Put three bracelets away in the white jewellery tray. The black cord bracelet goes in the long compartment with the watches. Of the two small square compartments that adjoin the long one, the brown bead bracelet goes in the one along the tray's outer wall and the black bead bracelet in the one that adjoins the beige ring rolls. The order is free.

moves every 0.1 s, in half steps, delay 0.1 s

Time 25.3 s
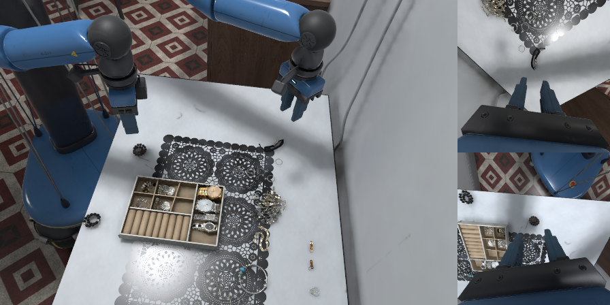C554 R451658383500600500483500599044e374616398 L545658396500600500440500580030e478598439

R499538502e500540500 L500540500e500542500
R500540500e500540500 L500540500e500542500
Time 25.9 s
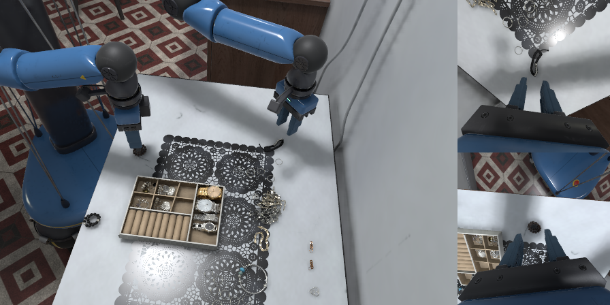C554 R451673383500600500483500599044e374630398 L545673396500600500440500580030e478612439

R498512499e502520501 L499512502e500522500
L500502500
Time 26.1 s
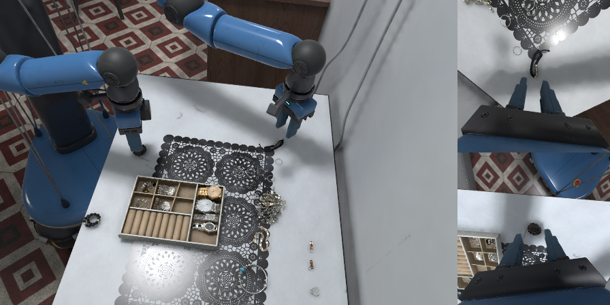C554 R451675383500600500483500599044e375634398 L545675396500600500440500580030e478617439

R499500502
R499500502
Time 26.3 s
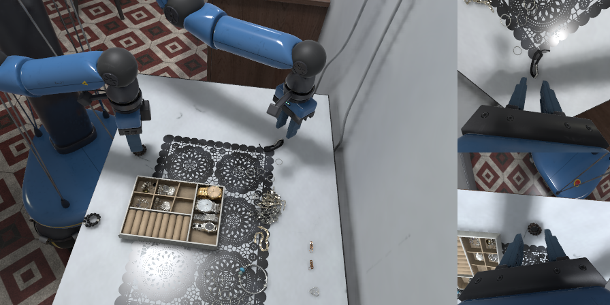C554 R451675383500600500483500599044e375635398 L545675396500600500440500580030e478617439

hold
hold
R500512500
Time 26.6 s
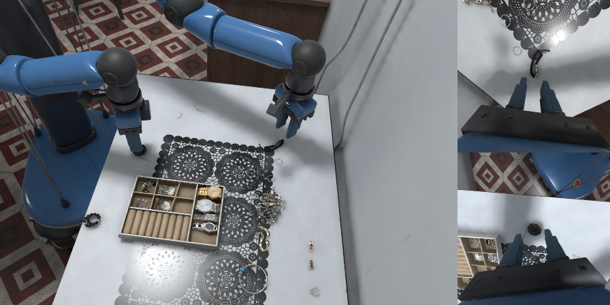C554 R451675383500600500483500599044e375635398 L545675396500600500440500580030e478617439

R501530503
R500538504
